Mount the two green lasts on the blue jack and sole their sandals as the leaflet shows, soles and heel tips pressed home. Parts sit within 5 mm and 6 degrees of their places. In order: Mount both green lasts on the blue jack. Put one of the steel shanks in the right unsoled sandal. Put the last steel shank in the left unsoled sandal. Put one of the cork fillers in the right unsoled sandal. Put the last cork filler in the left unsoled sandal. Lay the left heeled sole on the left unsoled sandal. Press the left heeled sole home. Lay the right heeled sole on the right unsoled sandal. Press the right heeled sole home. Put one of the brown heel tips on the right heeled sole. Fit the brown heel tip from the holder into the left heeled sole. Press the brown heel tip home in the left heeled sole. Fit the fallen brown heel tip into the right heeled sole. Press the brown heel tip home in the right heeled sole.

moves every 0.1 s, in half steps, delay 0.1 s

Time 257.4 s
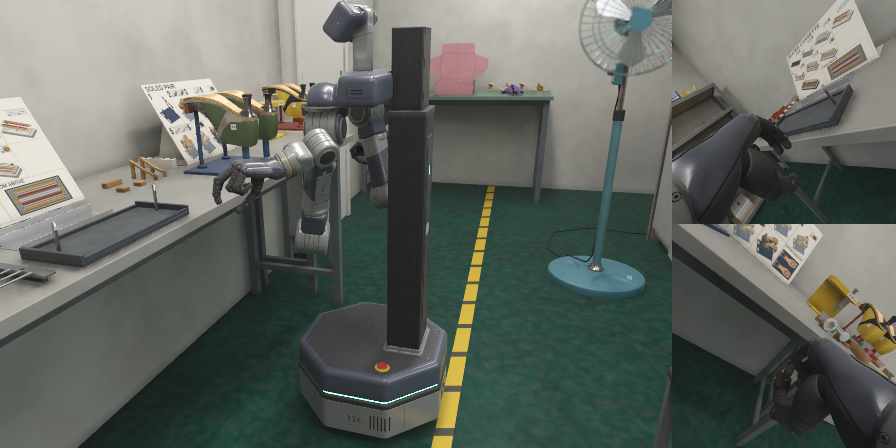C518 R522602738469594514414466538010t518529607i518563608m506545563r490543556l478542551e543619676 L440575516447582479576557530035t515478624i524428625m507428625r490460566l479461560e482616566

R502460500e502460502 L502460500e500460500
R500464502e498460500 L502462500e502462502
R500462502e500460500 L500460502e500460500
R500460500e502460500 L500458502e500460500
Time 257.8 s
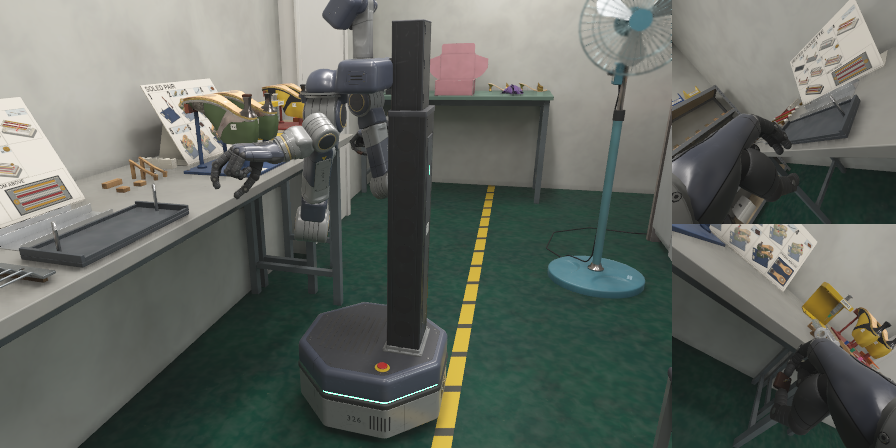C518 R522594738469594514414466538010t518529607i518563608m506545563r490543556l478542551e543610676 L440567515447582479576557530035t515478624i524428625m507428625r490460566l479461560e482607566

R502460500e500460500 L502460500e500460500
R502462500e498460502 L502462500e502460502
R500462502e496460501 L500462502e501462504
R500460502e500460500 L500458502e500458500
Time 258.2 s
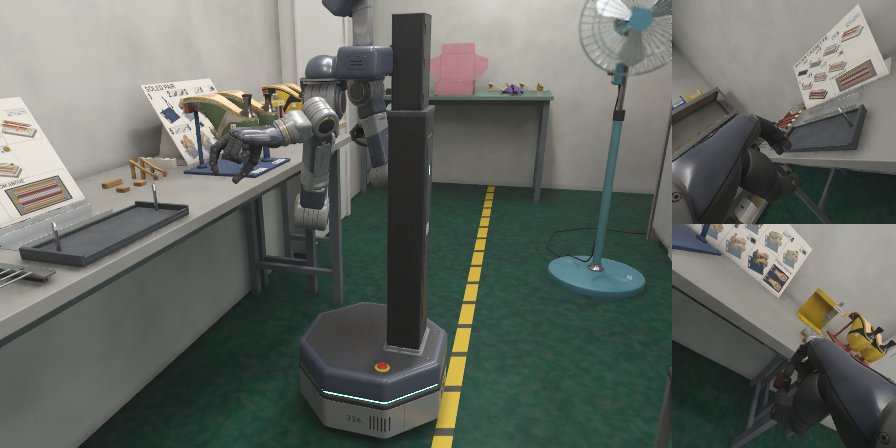C518 R522585738469594514414466538010t518529607i518563608m506545563r490543556l478542551e543601676 L440558515447582479576557530035t515478624i524428625m507428625r490460566l479461560e482599566

R500460500e500460500 L500458500e500460500
R502460500e504460501 L502458500e498458498
R502460502e502460502 L502460500e500460500
R502460502e500460502 L502458502e500460500
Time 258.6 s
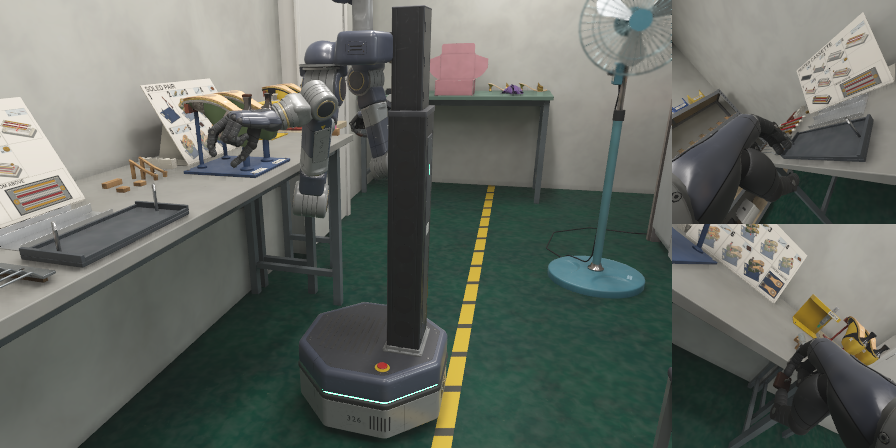C518 R522576738469594514414466538010t518529607i518563608m506545563r490543556l478542551e543593676 L440549515447582479576557530035t515478624i524428625m507428625r490460566l479461560e482590566

R500460500e500460500 L500458502e500460500
R500460500e502460500 L500458502e500460500
R500462500e500460500 L500460500e500460502
R502462502e500460500 L502460500e500460502
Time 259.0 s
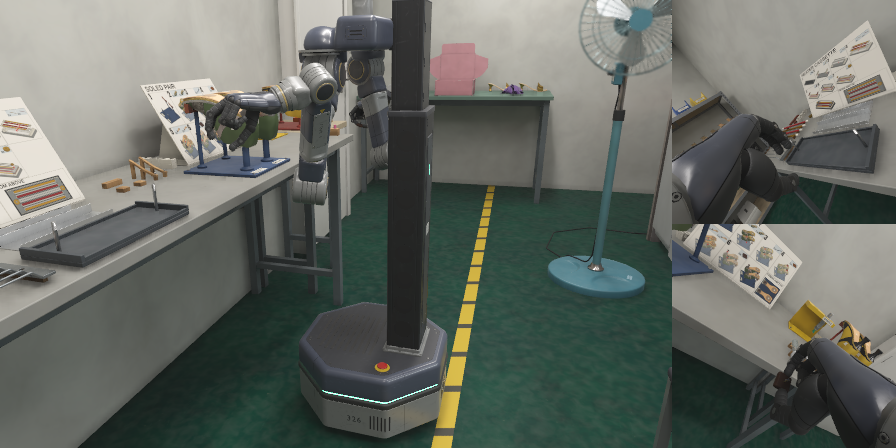C518 R522567738469594514414466538010t518529607i518563608m506545563r490543556l478542551e543584676 L440540516447582479576557530035t515478624i524428625m507428625r490460566l479461560e482581566

R502462502e500460502 L502460500e500460502
R500460500e500460502 L502460502e502460502
R500460500e498460500 L500460502e502460502
R502462500e496460499 L500462500e501460504
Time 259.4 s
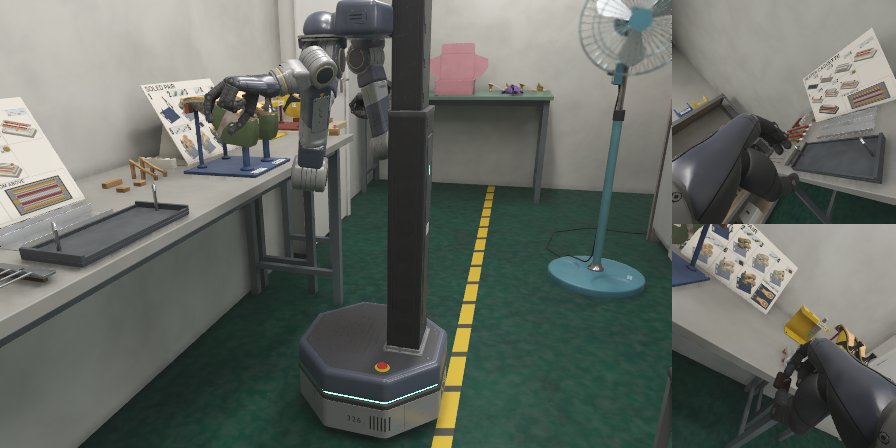C518 R522559738469594514414466538010t518529607i518563608m506545563r490543556l478542551e542575676 L440532516447582479576557530035t515478624i524428625m507428625r490460566l479461560e482572566

R502468502e488462500 L502466500e501462508
R500476502e484468501 L502474502e502468513
R500484500e490478500 L500482502e503480509
Re498490500
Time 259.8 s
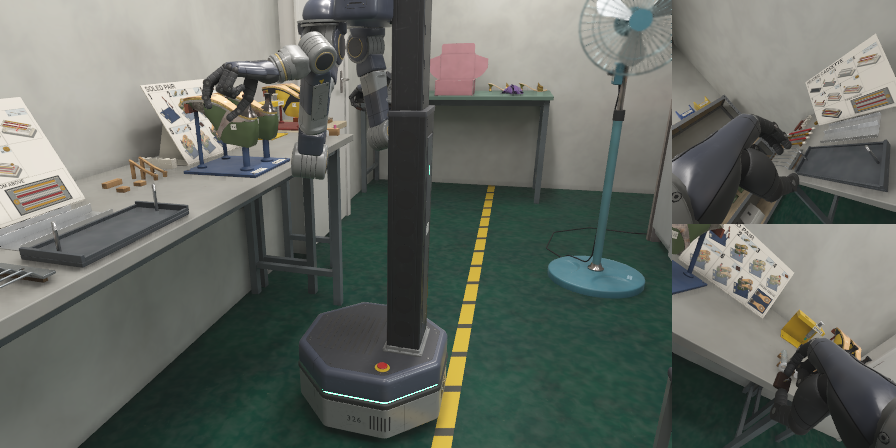C518 R522552738469594514414466538010t518529607i518563608m506545563r490543556l478542551e540567676 L440525516447582479576557530035t515478624i524428625m507428625r490460566l479461560e482565568

R502498500
L502498500
hold
hold
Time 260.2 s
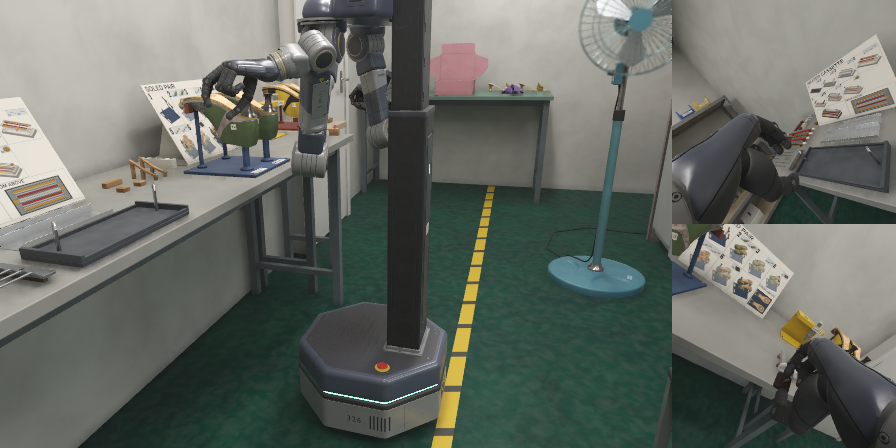C518 R522552738469594514414466539010t518529607i518563608m506545563r490543556l478542551e540566676 L440525515447582479576557530035t515478624i524428625m507428625r490460566l479461560e483564568

R469482503489496506500e546486490 L484494544510500492500m500499500
R436466505479492513500e596468487 L468490586518500481500
R426460505477492516500e611460502 L463488603520500477500
R428460505477492516500e586472532 L463490601522500480500
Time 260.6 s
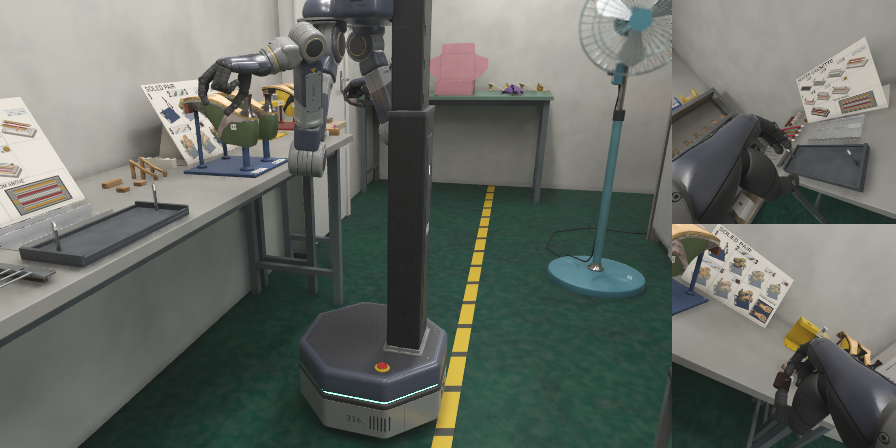C518 R513547738463593504415465539010t518529607i518563608m506545563r490543556l478542551e550562674 L436524527454588486581547534035t515478624i524428625m507427625r490460566l479461560e481563567

R432462504479494516500e554486552 L466490589520500481500e493478460
R438466503481494515500e535494555 L469490580517500483500e527470438
R443468502481494513500e530494560 L472490578519500483500e546456417
R438464503479494515500 L468492588522500482500e538430401
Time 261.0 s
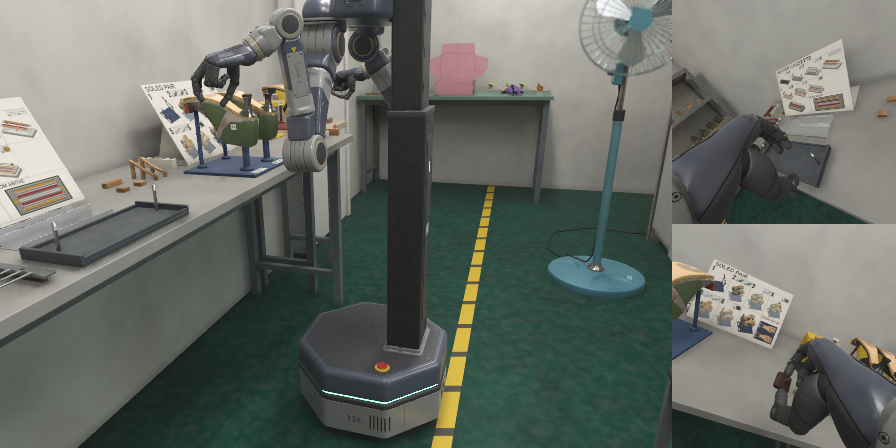C518 R498539738454588487416462540010t518529607i518563608m506545563r490543556l478542551e565558684 L429522547467595499586530540035t515478624i524428625m507427625r490460566l479461560e480558558

R430462504477494516500 L466492596524500480500e515408397
R426462505477494516500 L464494599524500478500e480394409
R424462505477492516500 L461494601524500478500e450392430
R424462503476492518500 L461492601524500480500e429400455
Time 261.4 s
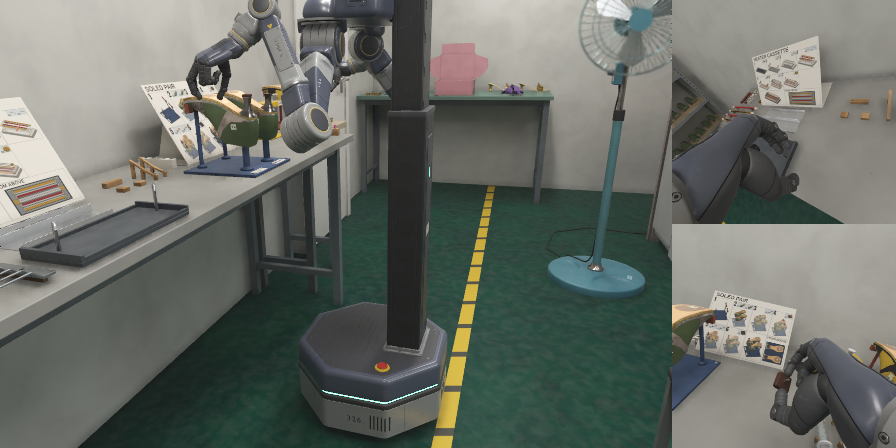C518 R483531738446579470418460542010t518529607i518563608m506545563r490543556l478542551e570555701 L422521568483597514589509544035t515478624i524428625m507427625r490460566l479461560e483540537

R429464499474494518500 L464488599524500480500e419402473
R434464492475494516500 L466486598524500478500e426400483
R438464483477492516500 L473482591525500476500e439400489
R446468472476492518500 L485476585527500476500e452404497
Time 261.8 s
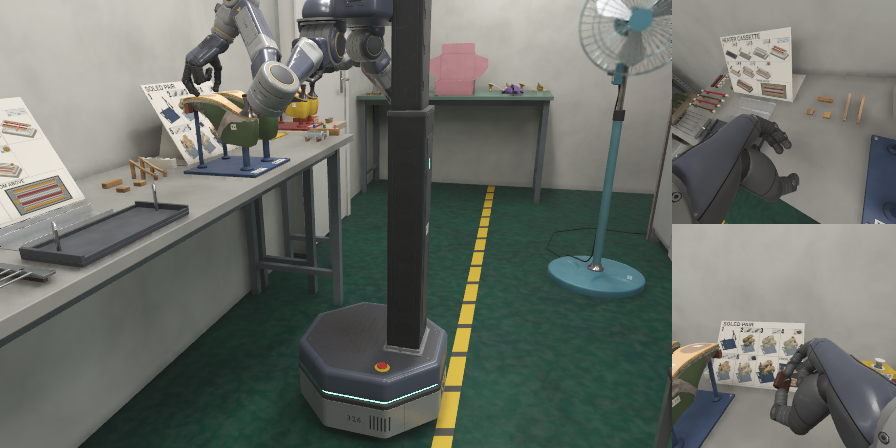C518 R467522736440565453420459545010t518529607i518563608m506545563r490543556l478542551e568553718 L415519590499595530589487544035t515478624i524428625m507427625r490460566l479461560e467518530

R455470459476494518500 L492470578529498477500e463410503
R461470446477494516500 L499462573529498477500e470416507
R464472439477492516500 L504458570529500475500e476424512
R465474433475492516500 L506458568529500475500e477436516
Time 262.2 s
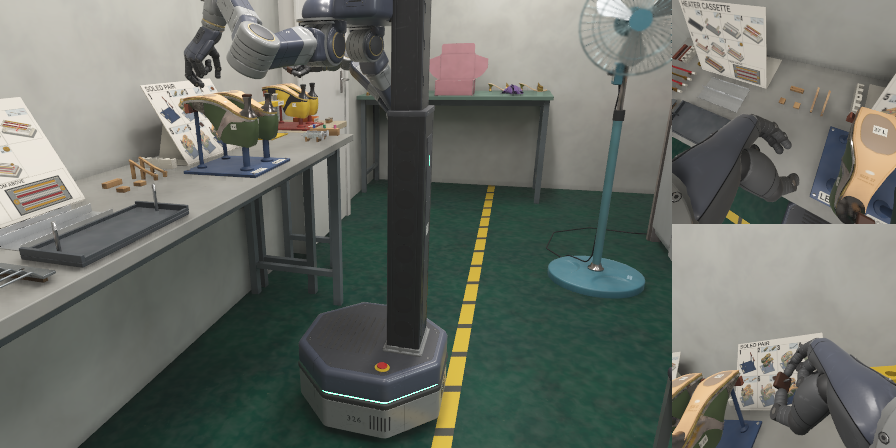C518 R456515726436547439423458548010t517529607i518563608m506545563r490543556l478542551e561556722 L414512608516586548584462540035t515478624i524428625m507427625r490460566l479461560e457497530

R468474429475492516500 L506460566529500475500e470466519
R470474430477492516500 L506460566529500475500e459490527
R470474430477494516500 L508460567529500473500e455494533
R468476427475492516500 L508460569527500472500
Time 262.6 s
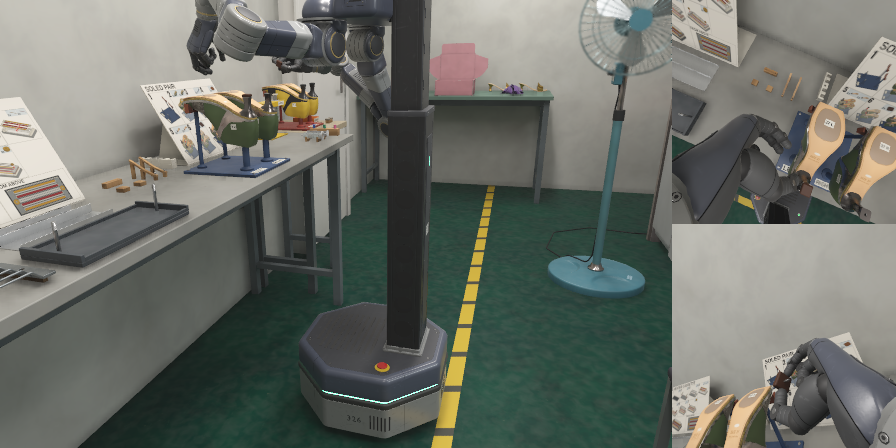C518 R448509710436527428425458551010t517529607i518563608m506545563r490543556l478542551e553562715 L416503623532569565574439530035t515478624i524428625m507427625r490460566l479461560e450488535

R468476429475492516500 L508460569527498474500
R470476430477492516500 L510462569527498474500
R470476430477492516500 L510464567527500474500
R468476427475492516500 L512468567526500478500
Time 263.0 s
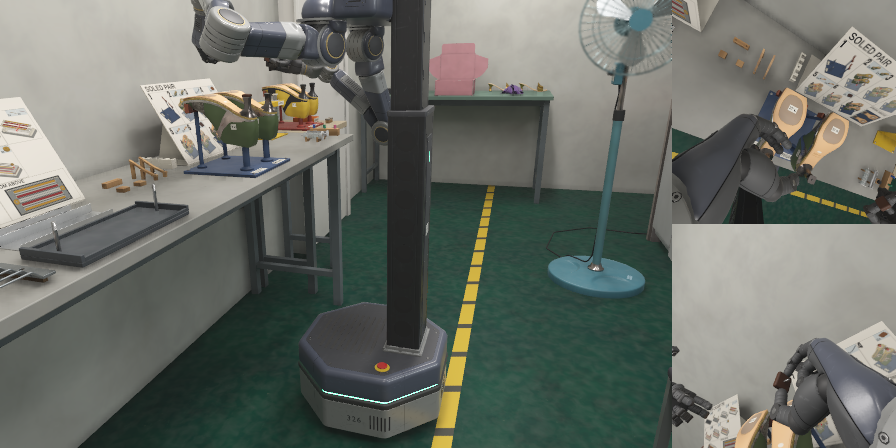C518 R441503694439505421427459554010t517529607i518563608m506545563r490543556l478542551e546567707 L417494639543547577559421516035t515478624i524428625m507427625r490460566l479461560e441489542

R468476427475492516500 L514474568522500480500
R468476427477492516500 L519482564517500483500
R468476427477492516500 L524492561512500488500
R468476427475492514500 L530504558
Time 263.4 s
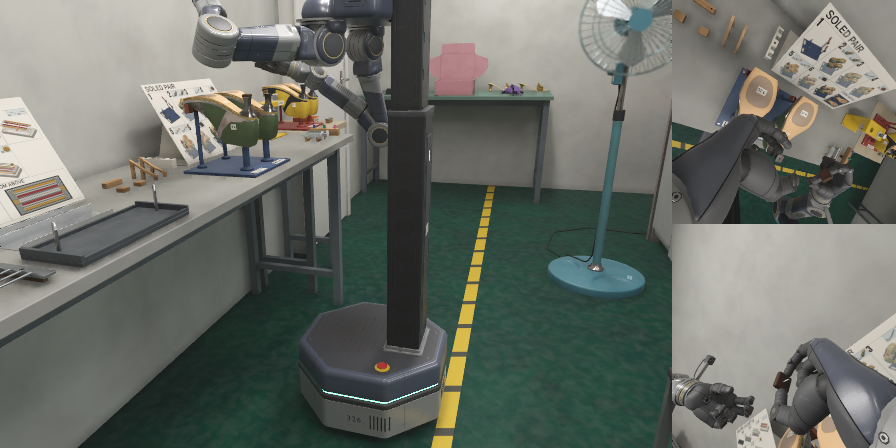C518 R433497678444483419428460557010t517529607i518563608m506545563r490543556l478542551e540568704 L421489653549529583547412503035t515478624i524428625m507427625r490460566l479461560e434492550

R475480438479494513500 L530510548
R488488467488498508500 L518506526502498500500
R499496492 L507502507
L504500501500500500500
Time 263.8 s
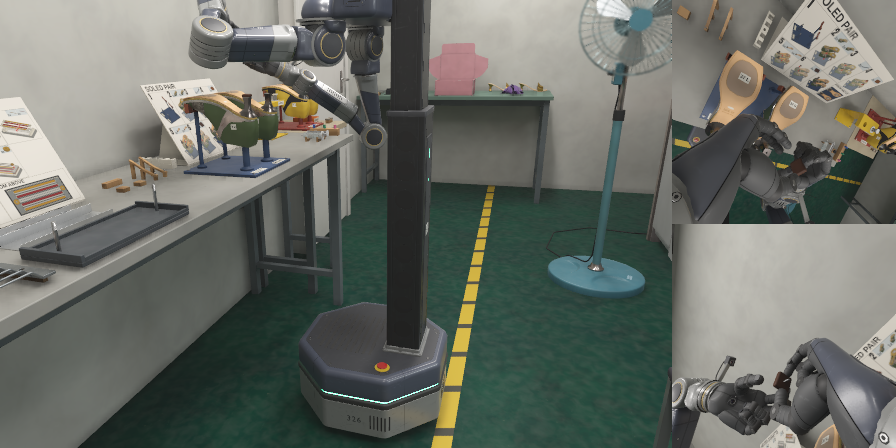C518 R429493668449469420429462560010t517529607i518563608m506545563r490543556l478542551e532570698 L425490662549526583545411501035t515478624i524428625m507427625r490460566l479461560e430492555

hold
hold
hold
R504498503
L504498499
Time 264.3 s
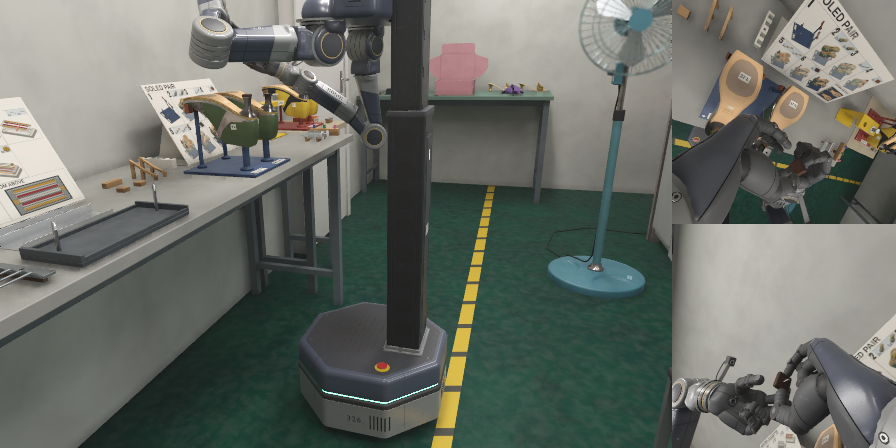C518 R429493668449469420429462560010t517529607i518563608m506545563r490543556l478542551e532570698 L425490662549526583545411502035t515478624i524428625m507427625r490460566l479461560e430492555

hold
R504498501
hold
L504500503
L508502512
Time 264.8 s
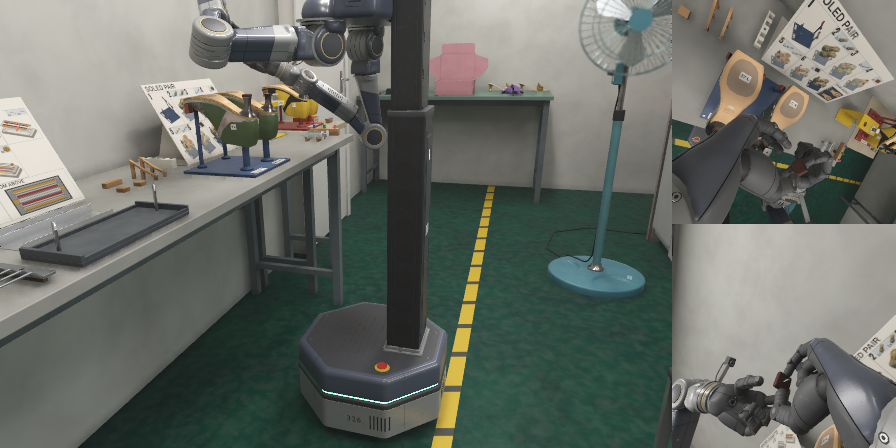C518 R429493668449469420429462560010t517529607i518563608m506545563r490543556l478542551e532570698 L425490661549526583545411502035t515478624i524428625m507427625r490460566l479461560e430492555

L516504521500502502500
L520504524
L518504524
L515504521502500500500
